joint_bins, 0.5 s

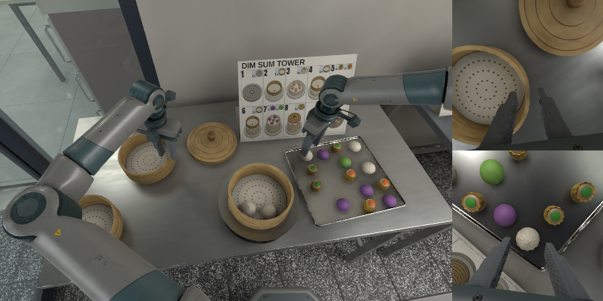R joints 112 11 -124 86 -64 65 19, 648 -36 66, 0 0 -100, -67 74 0, 57. L joints 96 63 -92 94 93 -93 13, 603 459 96, 0 0 -100, -31 -95 0, 34. Torso joints 579. Base. Camera 122 256 802, 57 1 -82, 0 -100 -1

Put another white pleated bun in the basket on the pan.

120 125 121 128 122 117 131 113 128 128 128 128 128 128 128 69 129 128 128 128
